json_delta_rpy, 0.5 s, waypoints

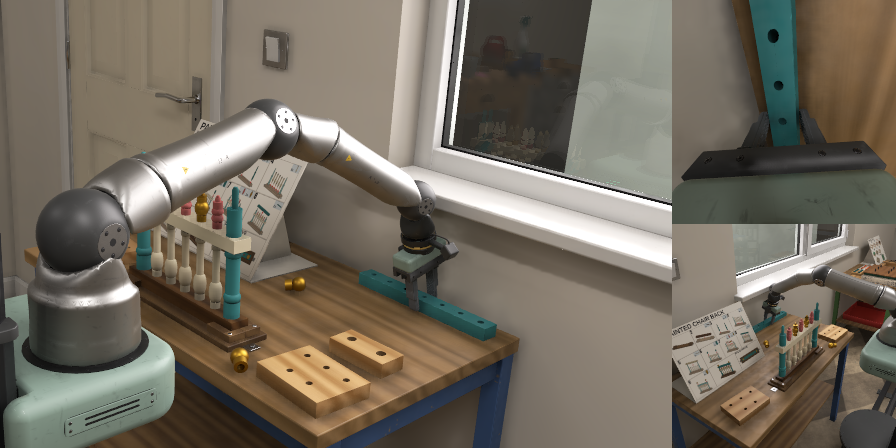R 780 -1 23, 24 -1 -97, -97 4 -24, 44. Base. Camera -441 -921 657, 68 66 -31, 71 -70 7

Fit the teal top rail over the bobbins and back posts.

{"arm": {"position": {"x": -21.9, "y": -0.1, "z": -3.6}, "rotation": {"roll": 0.2, "pitch": 6.0, "yaw": 0.0}}, "base": {"forward": 0.0, "left": -0.2, "turn_left": 0.0}}
